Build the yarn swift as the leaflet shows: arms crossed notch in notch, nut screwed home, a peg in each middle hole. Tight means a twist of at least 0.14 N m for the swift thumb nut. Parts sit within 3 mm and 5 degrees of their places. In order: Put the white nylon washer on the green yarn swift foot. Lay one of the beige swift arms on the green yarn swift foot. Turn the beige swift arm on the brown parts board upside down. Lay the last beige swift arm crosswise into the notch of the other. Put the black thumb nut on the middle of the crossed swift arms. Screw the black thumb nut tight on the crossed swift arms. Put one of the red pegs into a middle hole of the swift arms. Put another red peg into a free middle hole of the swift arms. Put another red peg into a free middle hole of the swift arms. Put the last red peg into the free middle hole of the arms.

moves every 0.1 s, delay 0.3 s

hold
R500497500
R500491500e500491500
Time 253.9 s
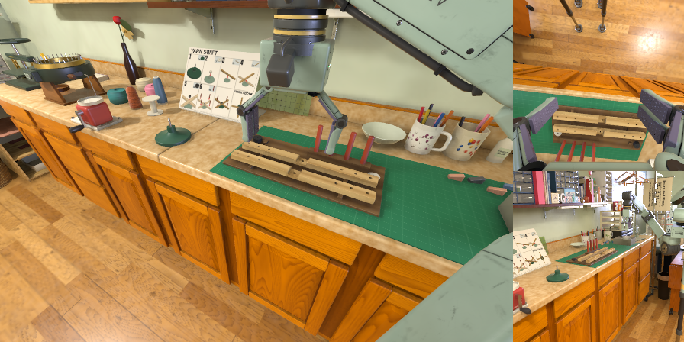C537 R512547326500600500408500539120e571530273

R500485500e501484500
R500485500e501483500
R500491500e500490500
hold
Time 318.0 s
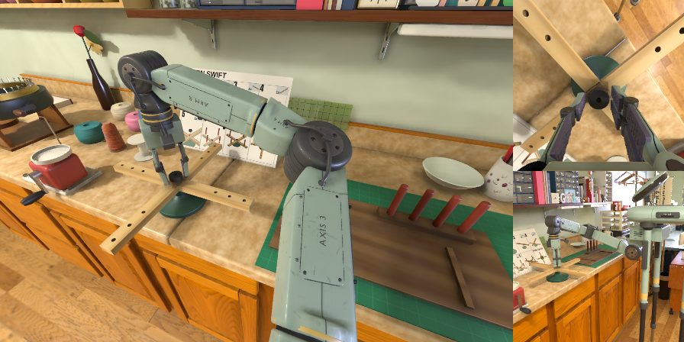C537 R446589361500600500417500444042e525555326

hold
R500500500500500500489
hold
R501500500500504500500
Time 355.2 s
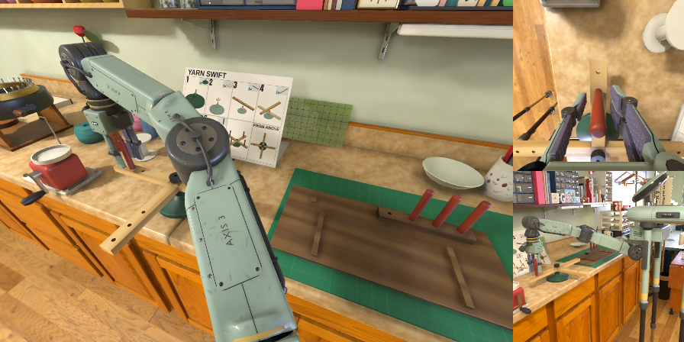C537 R409586376500600500538500592040e477551322

R559494484
R564497485
R564498486
R563499487
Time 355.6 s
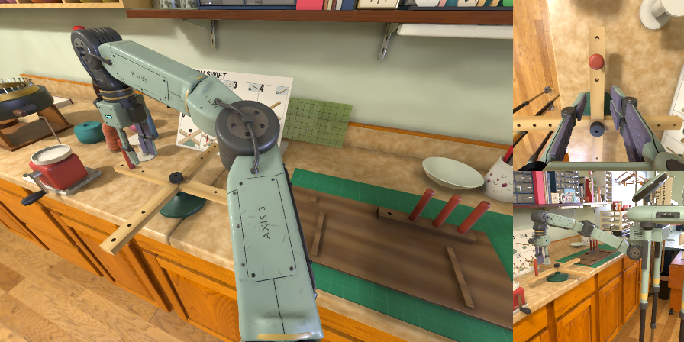C537 R426580370500600501538499592040e496545324

R565499488
R565499488
R564499488
R565499487
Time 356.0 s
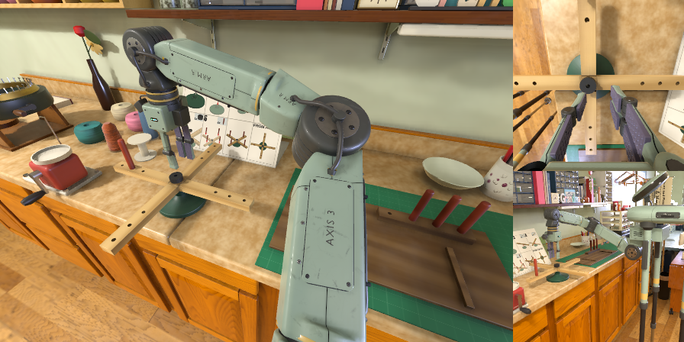C537 R454579364500600502538499592040e526542320

R565499487
R564499488
R564499488
R566499488
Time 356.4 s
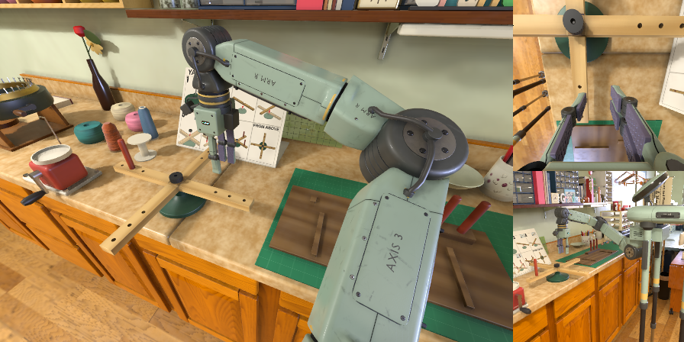C537 R482578358500600501538499592040e550543310

R565499488
R563499488
R563500488e526504460
R564500488e522498457
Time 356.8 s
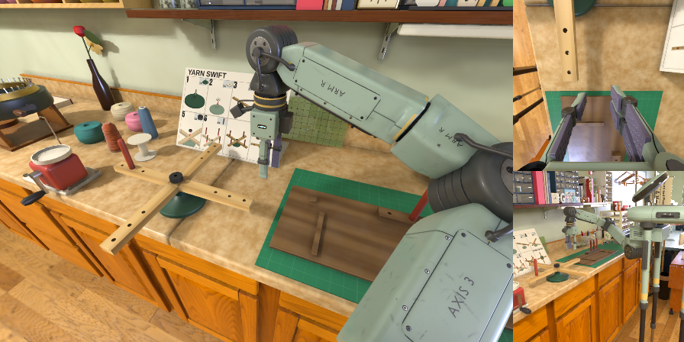C537 R510578353500600501538499592040e569546295

R566499487e520503460
R564498487e516502463
R563499489e510496463
R564499488e508498467
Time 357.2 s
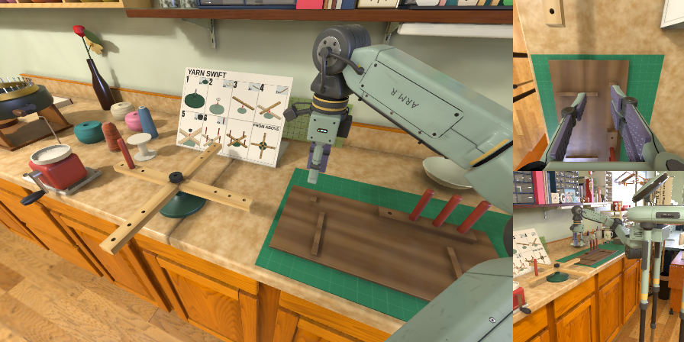C537 R537578347500600501538500592040e581549277

R564499488
R562499489e504497476
R560500489e501492478
R556500489
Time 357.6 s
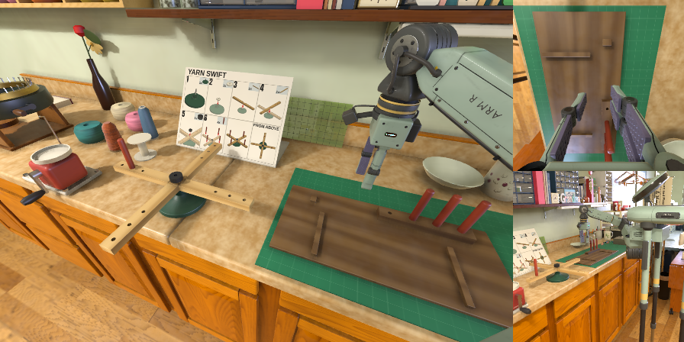C537 R565577341499600500538500592040e587549261

R545501491
R528502495
R513501498
R504501500
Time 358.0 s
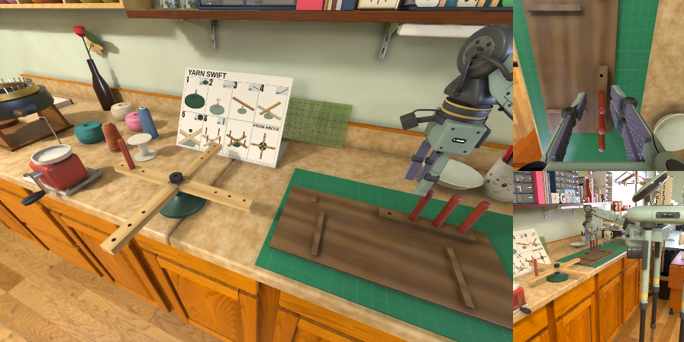C537 R591577336499600500538500592040e588549253

hold
hold
hold
hold
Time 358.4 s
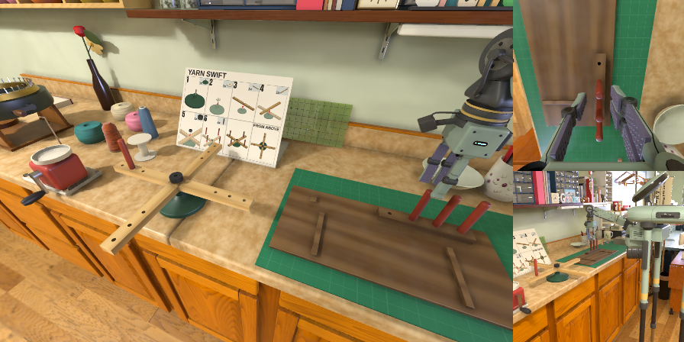C537 R596578335500600500538500592040e589550251

R500505501
R500512501
R500521501
R500529501
R500532501
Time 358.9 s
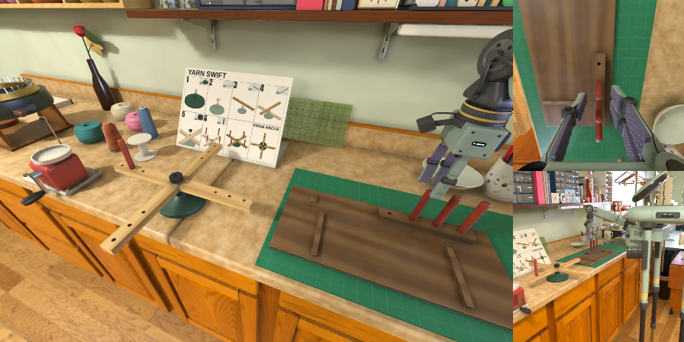C537 R596578335500600500538500592040e589550251

R500531500
R500524500
R500517500
R500510500e500500497
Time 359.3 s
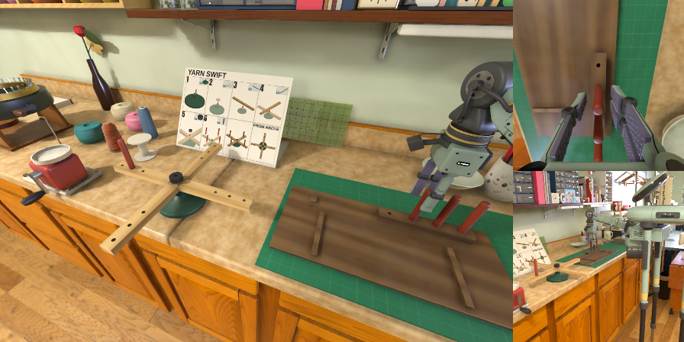C537 R596590336500600500538500592040e591556250

R500506500e499496497
Re499496499
hold
hold
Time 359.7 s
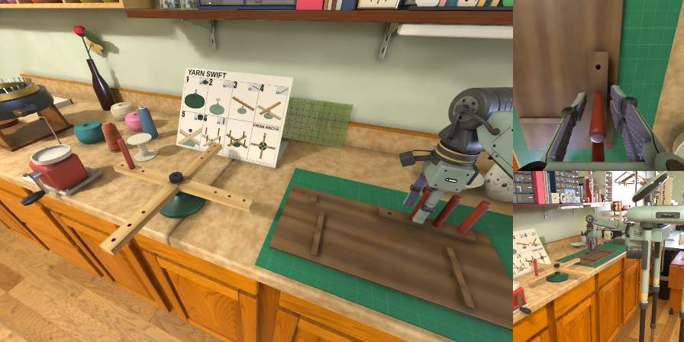C537 R596598336500600500538500592040e592559248

R500500500500500500469
hold
hold
hold
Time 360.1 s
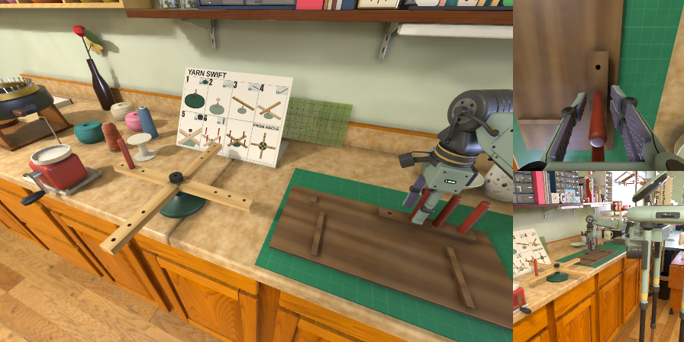C537 R596599336500600500538500592040e592558248

hold
hold
hold
hold
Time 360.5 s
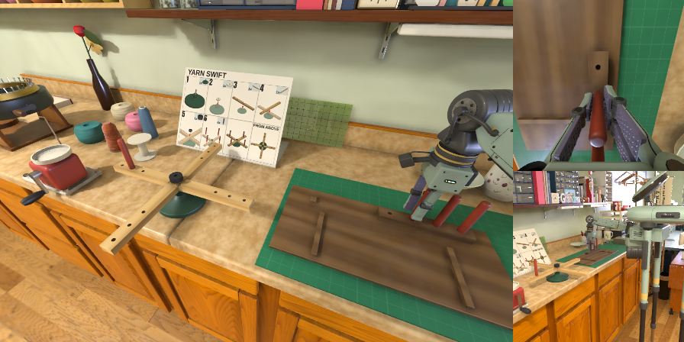C537 R596599336500600500538500592015e592558248

hold
R501500500500500500492
hold
R500500500
